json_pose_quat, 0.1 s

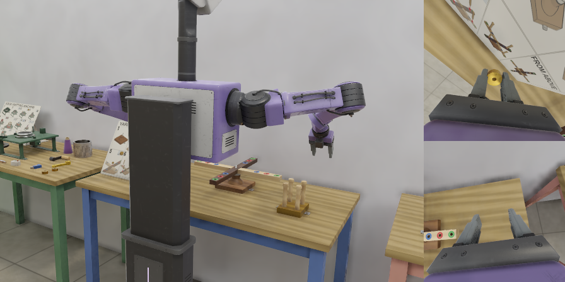R 612 -350 227, 57 1 -82, 1 -100 0, 61. L 381 443 114, 0 0 -100, 59 -81 0, 31. Base. Camera -1079 -696 636, 86 46 -22, 47 -88 3
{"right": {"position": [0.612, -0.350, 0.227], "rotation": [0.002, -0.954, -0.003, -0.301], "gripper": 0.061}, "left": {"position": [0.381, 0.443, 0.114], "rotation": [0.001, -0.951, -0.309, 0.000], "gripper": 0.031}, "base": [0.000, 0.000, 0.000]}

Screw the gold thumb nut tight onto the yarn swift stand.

{"left": {"position": [0.408, 0.377, 0.131], "rotation": [0.002, -0.913, -0.409, 0.000], "gripper": 0.000}}
